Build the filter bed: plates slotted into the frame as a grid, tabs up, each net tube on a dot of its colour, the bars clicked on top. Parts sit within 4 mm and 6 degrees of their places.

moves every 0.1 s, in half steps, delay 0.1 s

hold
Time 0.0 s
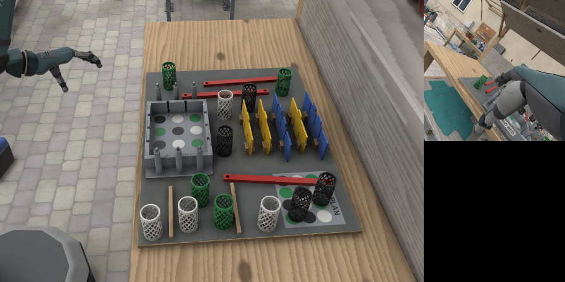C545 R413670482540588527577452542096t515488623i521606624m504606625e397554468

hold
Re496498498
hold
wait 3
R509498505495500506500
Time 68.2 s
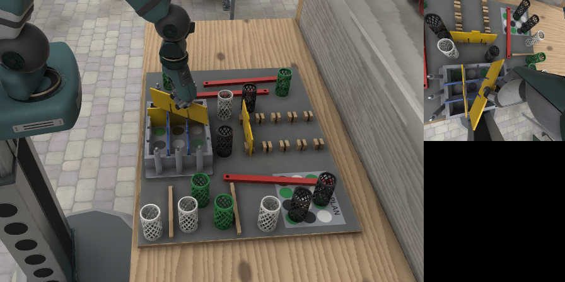C545 R480665452454580540560561448000t536552616i519552608m506543572e421543447

R501498498500470500500
R503500499501470498500
R503500499501470498500
R502500501500472500500
R502500501500472500500
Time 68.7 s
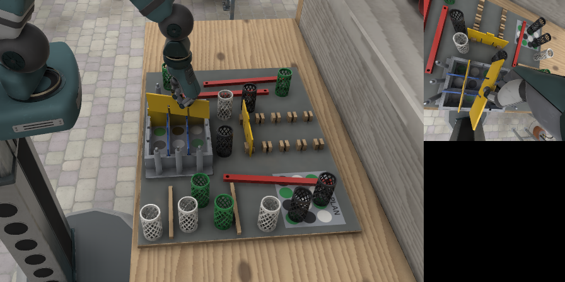C545 R480665451446580526572560466000t536552616i519552608m506543572e422544447

R502500501500472500500
R502502501500474500500
R500512500500482500500
R500520500500490500500
R500514500
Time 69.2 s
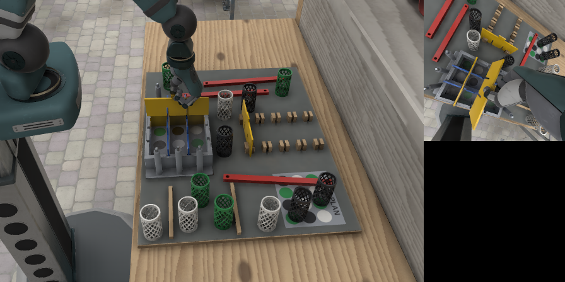C545 R480666451441580513578560482000t536552616i519552608m506543572e424544447

hold
R500500500
hold
hold
R499504497501498498500
R497506496
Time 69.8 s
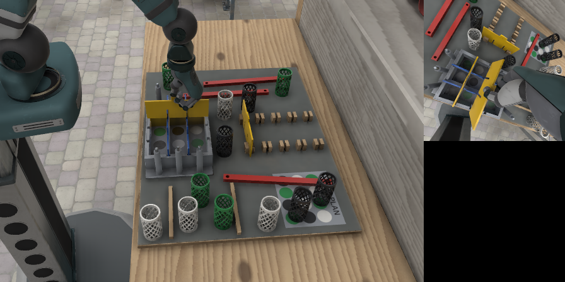C545 R480668451441580513578560483000t536552616i519552608m506543572e426545447

R496508498501498498500
R498510499
R498512499
R500512500500500500500
R500510500
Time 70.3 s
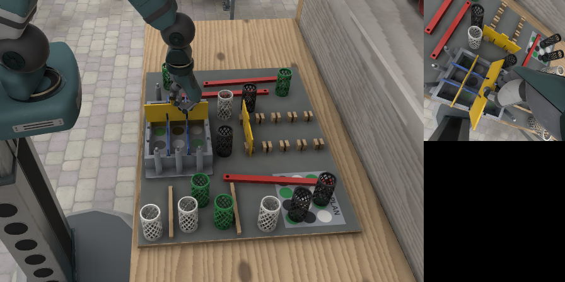C545 R480670450442580512579559484000t536552616i519552608m506543572e427545447

R500510500
R500510500
R500512500
R500512500
R500510500
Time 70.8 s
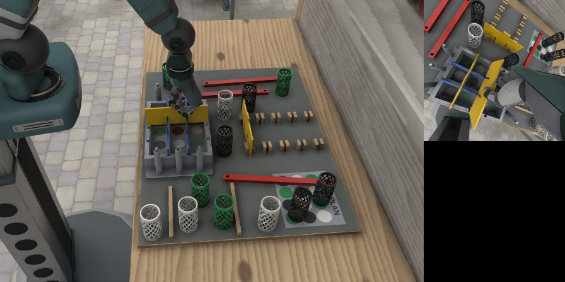C545 R480674450442580512579560484000t536552616i519552608m506543572e429546447

R500510500
R500512500
R500512500
R499510502
R500506504500498500500
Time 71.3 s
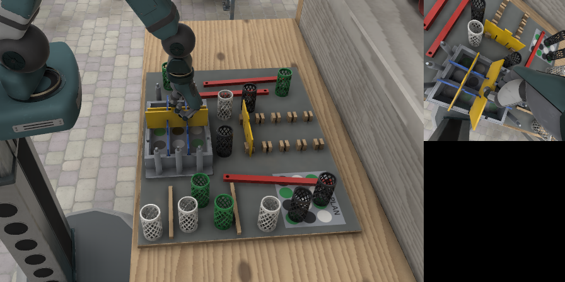C545 R480677450442580512579560484000t536552616i519552608m506543572e432547447

R500504509500496500500
R501504512
R499504511501496498500
R500504509
R499506506500498500500
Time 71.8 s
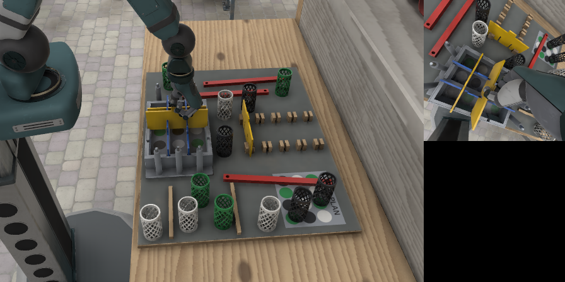C545 R479678453442581510580559487000t536552615i519552608m506543572e433548448

R501510503
R502512501
R500510500
R500510500
R500512500
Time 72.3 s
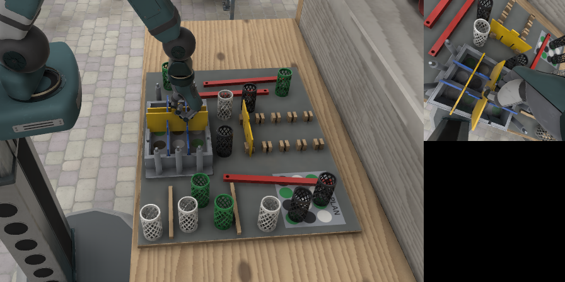C545 R480680453442581510580559487000t536552615i519552608m506543572e435549448

R500512500
R499510502
R499510502
R497510501
R500498500
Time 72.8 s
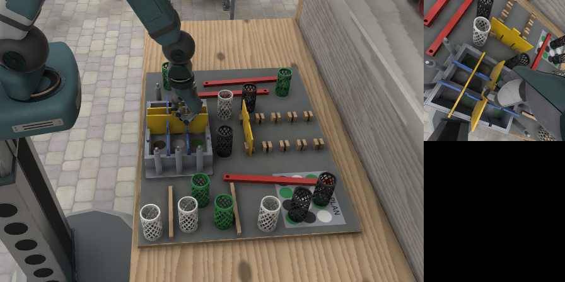C545 R480683453443581510580558487000t537552616i519550607m506543571e437550448

R499498502
hold
hold
hold
hold
Rt488484507
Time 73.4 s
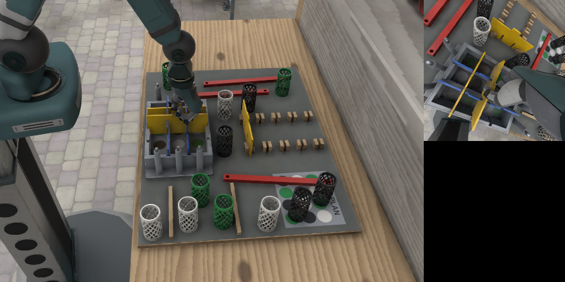C545 R480682453442581510580559487000t537552615i519551607m506543572e437550448

Rt481464509
Rt480458508
Rt482459503
Rt491482500
R498500499t495510500
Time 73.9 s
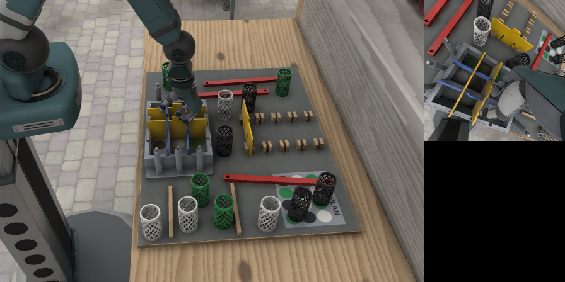C545 R480682453442581510580559487024t517509624i519551607m506543572e437550448

Rt496523500
Rt496523500
Rt497514499
Rt498507499
hold
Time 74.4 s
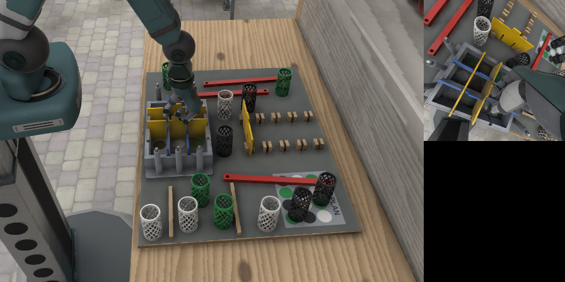C545 R479682453442581510580559487002t510530624i519551607m506543572e437550448

hold
R500488500t503490498i498513501m500500503
R500478500t505487491
R500474500500498500500t506485484
R500478500t503491485
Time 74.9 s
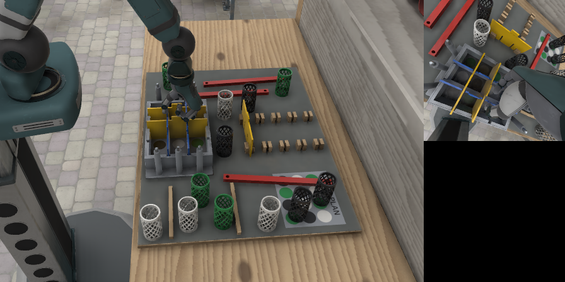C545 R479679453442581510580559487014t514524619i518562608m506543574e435549448

R502488501t502498490i500501500
R500496500t501506496
Rt501512499
Rt500505499i500497498
Rt501511496i503487493m500500497
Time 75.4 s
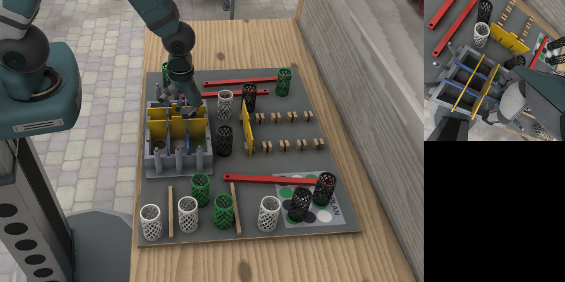C545 R479677453442581509580559488013t517526607i518564608m506543574e432548448

R508498502t501502500i501495500m499500500
R531494505500496500500t501502501i500497502m500500501
R556492508500492500500t500501502i499500504
R582496510501488498500t500503501i500497502
R601498513500486496500t500505500i500495500
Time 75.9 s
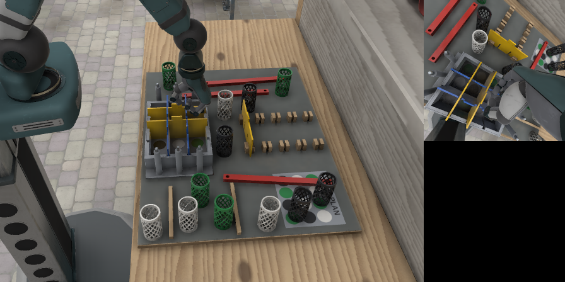C545 R488676455441581507580559491004t518531606i519557608m506543575e436549448

R607500514500484496500t500505500i500495500
R609500515499486497500t500505500
R608500517499486497500
R606504516500486496500t500503500
R603510514500488496500t500503500
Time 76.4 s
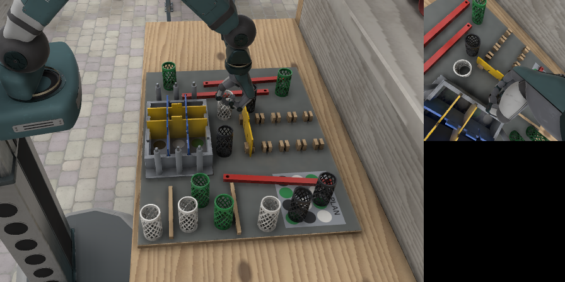C545 R517676458443582499582557502000t518537607i519551608m506543575e452560450

R584518511500490496500t500504499
R553530507t500505499
R525530504501496498500t500505496i501494496m500500499
R506518501m500500497
Rt501501499i501497498
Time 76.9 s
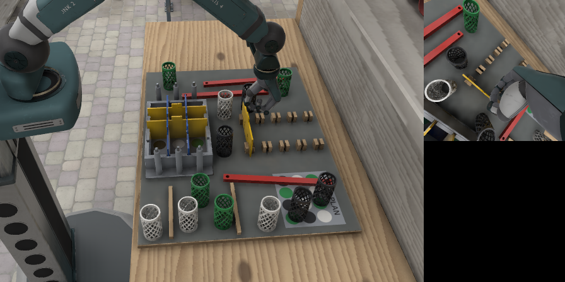C545 R533682460444583495582556508000t517540606i519551608m507543574e465573452

Rm500500497
Rt500502500m500500497
Rt498491514i500498499
Rt499499514
R500500500t499499512
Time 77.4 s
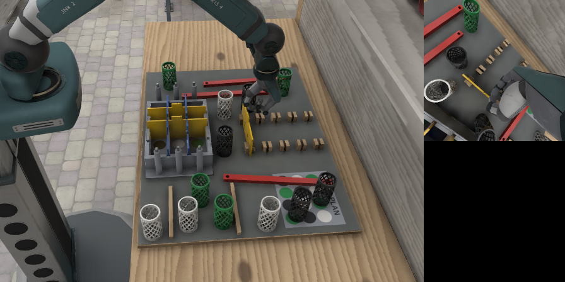C545 R533682460445583495583556508000t517536613i520550607m507543570e465573452

Rt499500506
R500500500500500500500t499496505
hold
Rt499497502
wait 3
R500516500t500498500
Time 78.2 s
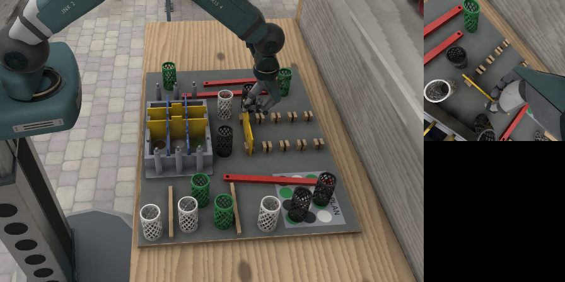C545 R533682460445583495583556508000t515532624i520549607m507543569e465573452

R498532499
R496536498
R496530498t501500500
R496518498
hold
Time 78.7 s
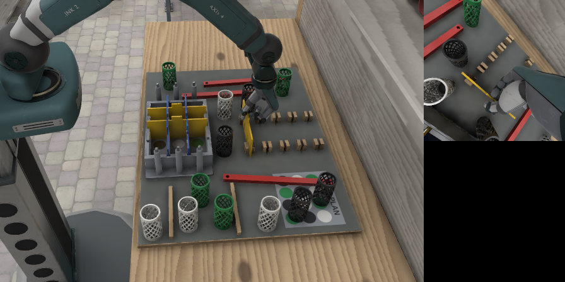C545 R532689460444583495583556508001t515530624i520549607m507543569e467576452

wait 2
Rt500496500
Rt501508499
hold
Rt501508499
Rt501508499
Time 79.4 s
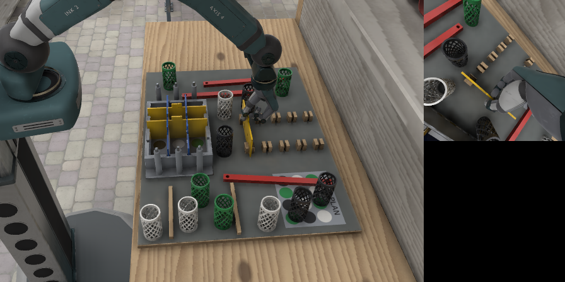C545 R532689460445583495583556508000t517536624i520549607m507543569e467576452

Rt502508498
hold
Rt501506498
hold
hold
R500484500t500505499
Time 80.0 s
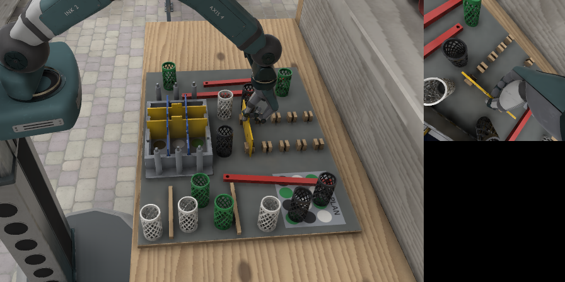C545 R532689460445583495583556508000t517539623i519550607m507543569e467576452

R500468500
R502458501
R504454502
R515438501
R521422502
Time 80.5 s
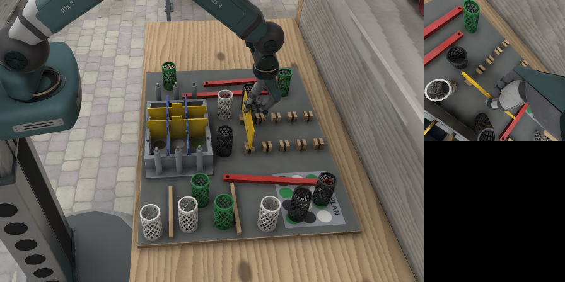C545 R533680460445583495583556508000t517539624i519551608m507543569e464573452

R509406500500504500500
R487406495500508500500
R468434488501520503500
R459468484501532503500
R458490481501536503500
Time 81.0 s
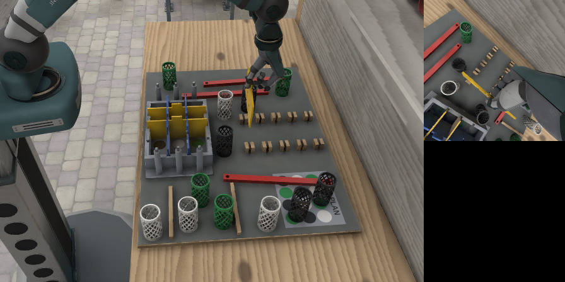C545 R530659459444583501583556499000t516539624i519551608m507543569e456564451

R456496480501536503500
R456500480501536503500
R456500480501538503500
R458500481501538503500
R458500481501536503500
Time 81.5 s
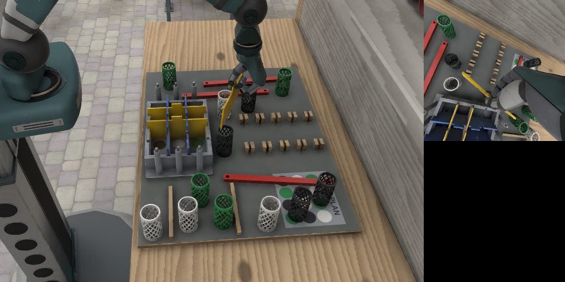C545 R519658454447582521577557472000t516539624i519551608m507543569e447556448

R456500480501536503500
R456500480502536501500
R455500482501536503500
R457498483501538503500
R457498483501538503500
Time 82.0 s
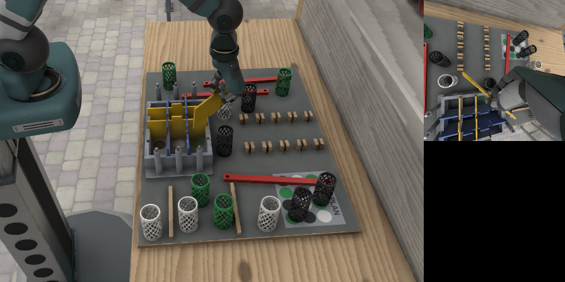C545 R508659450456581539562559448000t516539624i519551608m507543569e438550446

R455500484501536503500
R455500484501536503500
R457500483499536502500
R457500483499536502500
R456500484501536503500
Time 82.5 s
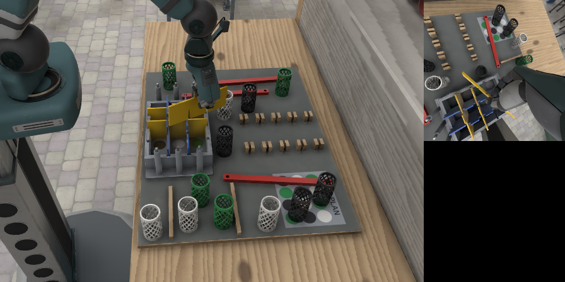C545 R496658446471580552539560430000t516539624i519551608m507543569e428546444

R456498484501536503500
R456498484499536502500
R458500485499536502500
R462506487501532503500
R473518491499522502500
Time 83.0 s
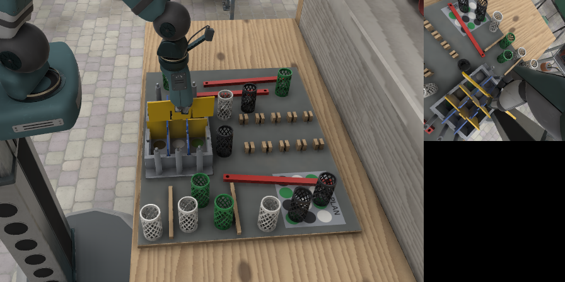C545 R485658442489580559513560421000t516539624i519551608m507543569e417543444

R487528495500512500500
R494522499
hold
R500500500
hold
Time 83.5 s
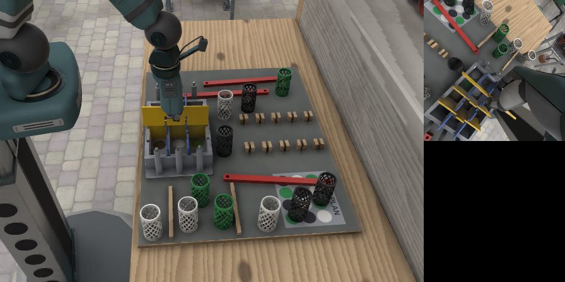C545 R482663442494580560506560421000t516539624i519551608m507543569e417542444

hold
R501504498
R501508498
R501510498
R501512498499498497500
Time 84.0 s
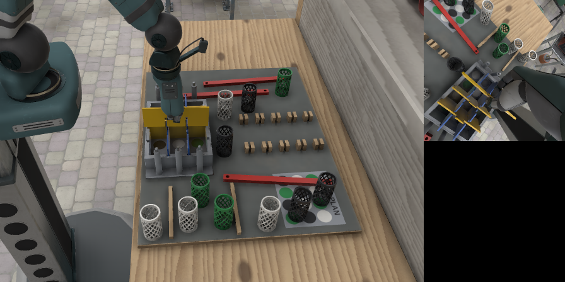C545 R483664441494580560507560421000t516539624i519551608m507543569e418543444

R499512497
R499510497
R501510498
R501512498
R499512497499500497500
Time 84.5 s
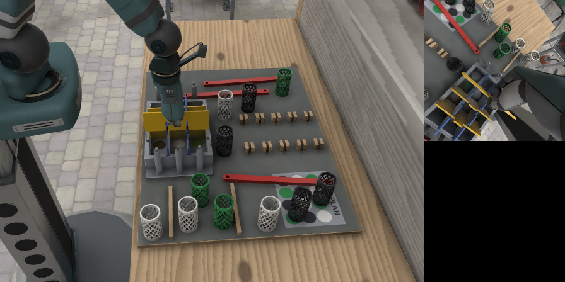C545 R483667441494580560508560421000t516539624i519551608m507543569e420543443

R499510497
R499510497
R501510498
R502510501
R500510500
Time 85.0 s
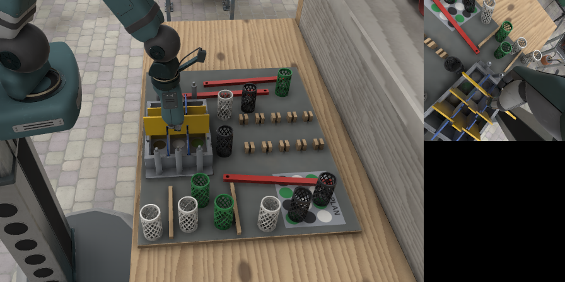C545 R483670440495580560509560420000t516539624i519551608m507543569e422544443

R500512500
R500512500
R500512500
R500510500
R500510500
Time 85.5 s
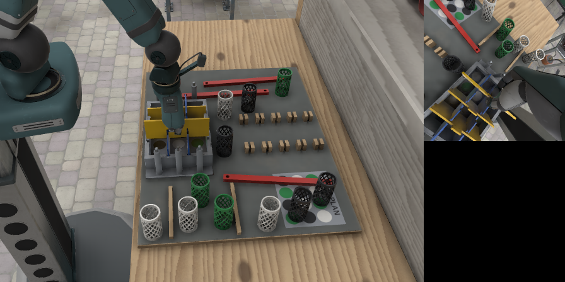C545 R483673440495580560509560420000t516539624i519551608m507543569e425545442

R500510500
R500512500
R499510502500498500500
R498508504
R499508506500498500500
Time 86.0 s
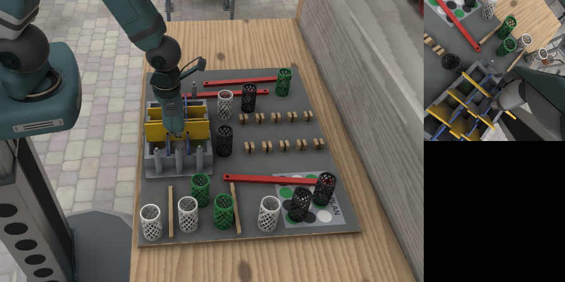C545 R483676441494580560509560420000t516539624i519551608m507543569e427546442

R500508509500498500500
R501508507500498500500
R500510504500498500500
R499510502
R498510499
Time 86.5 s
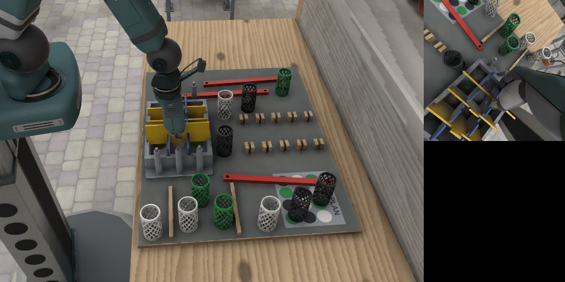C545 R483679442493580560511560421000t517539624i519551607m507543569e430547442

R498510499
R500512500
R500512500
R500512500
R500510500
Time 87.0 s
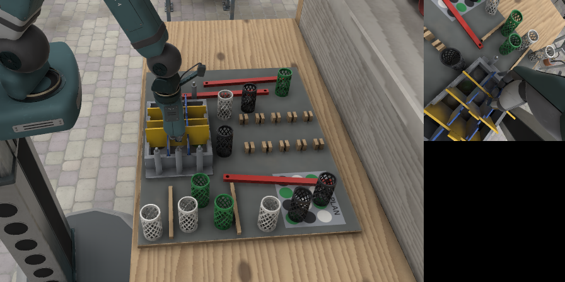C545 R483682442493580560511560421000t517539624i519551607m507543569e432548442

R500510500
R500512500
R500512500
R500510500
R500510500
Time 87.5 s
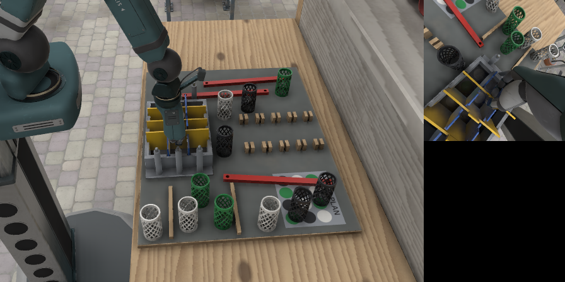C545 R483685442493580560511560421000t517539624i519551607m507543569e435549441

R500510500
R500506500
R500502500
hold
hold
Rt500497500
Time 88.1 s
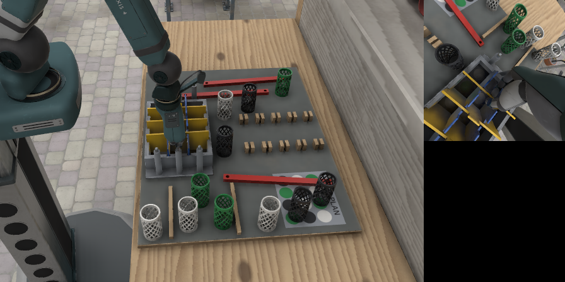C545 R483686442493580560511560421000t517539624i519551607m507543569e437550441

hold
hold
hold
Rt500499500
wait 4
R500484500t500487497i498514501m500500505
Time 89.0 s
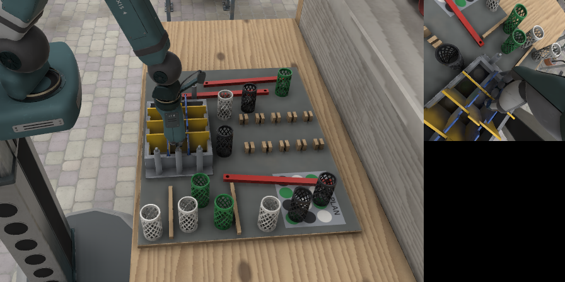C545 R483686442493580560511560421000t517535624i520549607m507543569e437550441

R500464500t500483489
R498446499t499482483
R500436500t499489485
R502432501t499499491
R500436500t500506497i500501500
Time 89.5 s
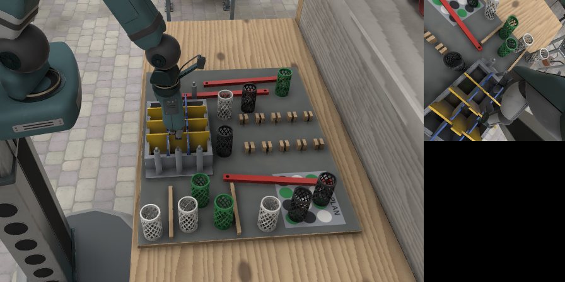C545 R483674442494580560511560421020t517518608i518563608m507543574e427546442

R500450500t501512500
R500464500t500504500i500499499
R502482501t500500499i500497498m500500498
Rt501503500i500501500m499500500
Rt501504500i500501501
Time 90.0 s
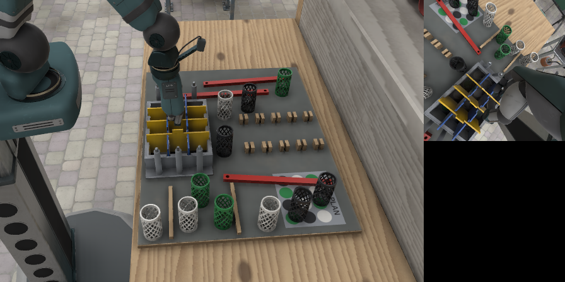C545 R483664442494580560511560421013t517525606i518562607m507543573e417543444

Rm500500501
Rt500503500
Rt500498504i499504506m500500504
Rt501488513i499516515m499505523
Rt500473518i501531517m498528544
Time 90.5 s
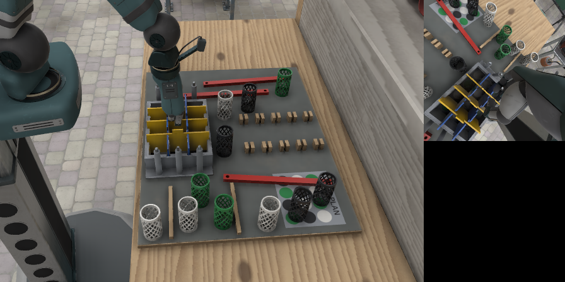C545 R483664442493580560511560421011t517529609i517566612m506543576e417543444

Rt499467514i503535510m499552546
Rt498471505i505523503m500553529
Rt498483499i506509499m502536509
Rt498491498i504505499m502518500
Rm501510499
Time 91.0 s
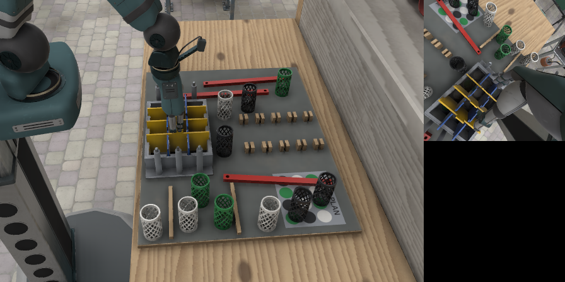C545 R483664442493580560511560421095t516491624i522602625m505599626e417543444

Ri501503499
R504500502500498500500t500511501i500489501m500491500
R513500509499490497500t500516501i500485501m500488500
R526502520498482495500i500486501m500488500
R536502532499474493500t500504500i500496500m500495500
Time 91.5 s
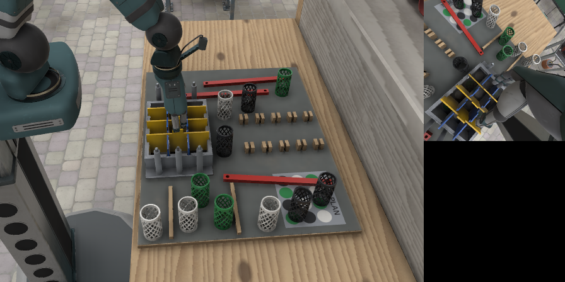C545 R485664443491580559515560421079t515500625i523593626m506596625e418543444

R545502539498468490500t500502500i500498500m500495500
R550504543497464489500t500505500i500498500m500498500
R552504544497464489500t500502500i501500500
R552502544497466487500i500499500m500498500
R552502547497466487500
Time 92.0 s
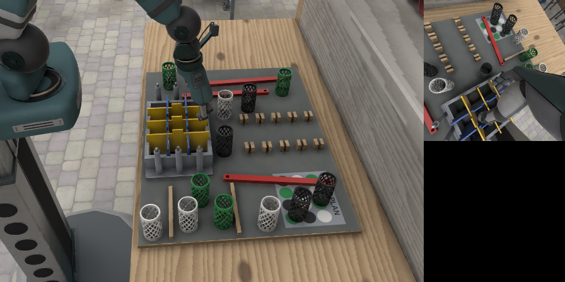C545 R497665454481583553544555429070t515506624i524590626m506591625e426545446

R551502549497466487500
R553504550497464487500
R553504550496464487500
R555504551496466487500
R555504551496466487500
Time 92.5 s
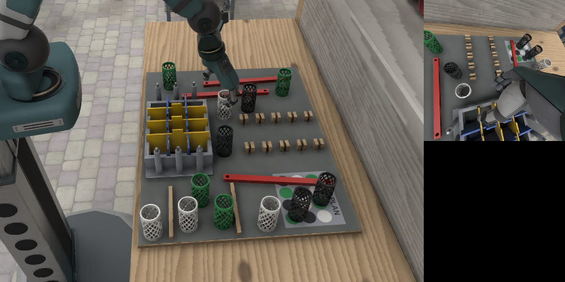C545 R511666466474587542571547447069t515505624i523589626m506589625e435549450

R554504552496466487500
R556502553496466487500
R556502553495468484500
R556504553495468484500
R557504556494466486500
